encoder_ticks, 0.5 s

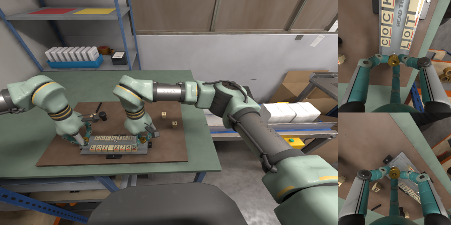R joints 83 1 -84 95 -137 119 128, 421 88 967, 0 0 -100, -25 97 0, 20, tips 0 -19 146, 6 17 144, -15 7 146. L joints 102 61 -108 116 -118 97 -121, 431 324 967, 0 -1 -100, -82 -57 0, 20, tips 0 17 146, 15 -14 146, -16 -4 145. Torso joints 393. Base. Head -3 45. Camera 107 -1 1430, 71 -4 -71, -6 -100 0
2993,2059,1096,3132,485,3407,3510,20,0,-19,146,6,17,144,-15,7,146,3208,2747,819,3365,711,3146,669,20,0,17,146,15,-14,146,-16,-4,145,393,0,0,2048,2009,2558

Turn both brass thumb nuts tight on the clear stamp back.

2990,2059,1100,3129,484,3408,3518,0,0,7,133,-10,-6,131,12,-7,128,3208,2745,818,3362,713,3145,658,14,-1,-5,133,-7,20,122,17,-7,126,393,0,0,2048,2009,2558
